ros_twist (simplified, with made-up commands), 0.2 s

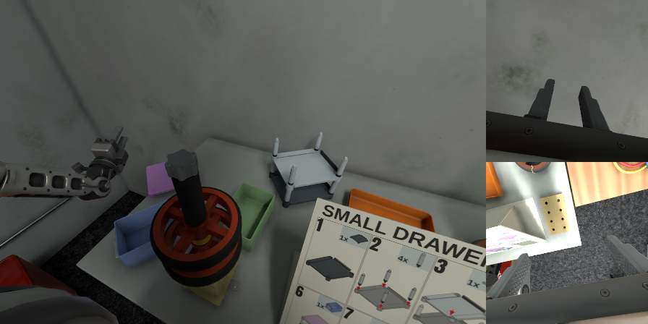R 300 -501 319, 0 0 -100, 0 -100 0, 110. L 466 641 133, 88 43 20, -12 -20 97, 36. Base. Head 24 40. Camera 118 35 486, 70 31 -64, 41 -91 0

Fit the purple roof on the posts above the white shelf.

right_twist: {linear: {x: 0.000, y: 0.000, z: 0.000}, angular: {x: 0.00, y: 0.00, z: 0.00}}
right_gripper: {position: 0.110}
left_twist: {linear: {x: -0.026, y: -0.057, z: -0.059}, angular: {x: 0.11, y: -0.12, z: -1.16}}
left_gripper: {position: 0.036}
cmd_vel: {linear: {x: 0.000, y: 0.000}, angular: {z: 0.00}}
head: {pan: 0.00, tilt: 0.00}
